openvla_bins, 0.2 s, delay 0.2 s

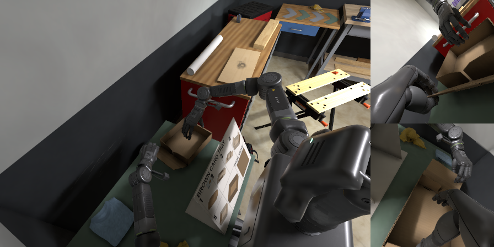R 59 46 997, 10 71 70, -70 55 -45, 96, tips 15 -12 123, 21 106 124, 4 106 125, -13 107 122, -28 105 102. L -157 155 932, -3 16 99, -18 97 -17, 4, tips 15 -38 123, 21 -55 125, 4 -59 125, -13 -64 121, -27 -61 109. Base. Camera 1689, -2 -65 -76

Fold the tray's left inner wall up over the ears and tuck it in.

139 122 139 128 128 128 255 128 128 128 128 128 128 128 128 128 128 128 128 128 128 128 128 128 128 128 128 128 0 128 128 128 128 128 128 128 128 128 128 128 128 128 128 128 128 128 128
